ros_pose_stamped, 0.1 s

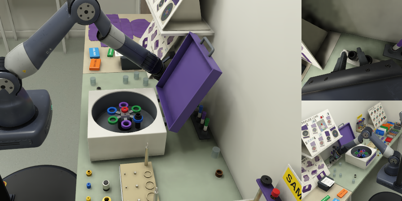R 716 204 80, 62 41 -67, 55 -84 -1, 33. Base. Camera 400 -862 792, 16 78 -61, 99 -16 6
pose: {position: {x: 0.7162, y: 0.2043, z: 0.0800}, orientation: {x: -0.876, y: -0.261, z: -0.388, w: 0.120}}
gripper: {position: 0.0325}
base: {forward: 0.0000, left: 0.0000, turn_left: 0.000}

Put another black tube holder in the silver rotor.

pose: {position: {x: 0.7159, y: 0.2042, z: 0.0802}, orientation: {x: -0.876, y: -0.261, z: -0.388, w: 0.120}}
gripper: {position: 0.0146}
base: {forward: -0.0001, left: -0.0002, turn_left: 0.000}
